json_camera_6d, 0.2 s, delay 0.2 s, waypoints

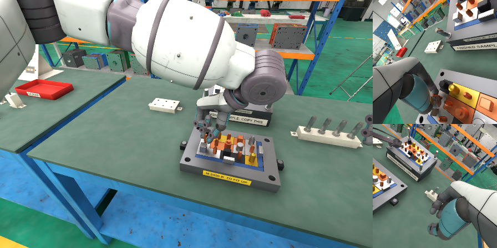R 416 45 357, 0 79 61, 11 -61 79, 23, tips 21 37 153, 33 79 155, 9 80 155. L 62 35 539, -16 85 51, 63 48 -61, 0, tips 21 -42 153, 24 -69 155, 9 -56 79. Base. Camera 425, 0 -79 -61
{"right": {"position": [0.416, 0.045, 0.357], "rotation": [-0.994, -0.067, 0.089, 0.112, -0.607, 0.787], "gripper": 0.023, "thumb": [0.021, 0.037, 0.153], "index": [0.033, 0.079, 0.155], "middle": [0.009, 0.080, 0.155]}, "left": {"position": [0.062, 0.035, 0.539], "rotation": [0.762, -0.222, 0.608, 0.628, 0.481, -0.612], "gripper": 0.000, "thumb": [0.021, -0.042, 0.153], "index": [0.024, -0.069, 0.155], "middle": [0.009, -0.056, 0.079]}, "base": [0.000, 0.000, 0.000]}

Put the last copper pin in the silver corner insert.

{"right": {"position": [0.416, 0.044, 0.357], "rotation": [-0.993, -0.072, 0.092, 0.117, -0.608, 0.785], "gripper": 0.023, "thumb": [0.021, 0.036, 0.153], "index": [0.033, 0.079, 0.155], "middle": [0.009, 0.080, 0.154]}, "left": {"position": [0.062, 0.036, 0.540], "rotation": [0.764, -0.222, 0.606, 0.628, 0.471, -0.619], "gripper": 0.000, "thumb": [0.022, -0.050, 0.151], "index": [0.026, -0.061, 0.153], "middle": [0.009, -0.056, 0.079]}, "base": [0.001, 0.000, 0.000]}
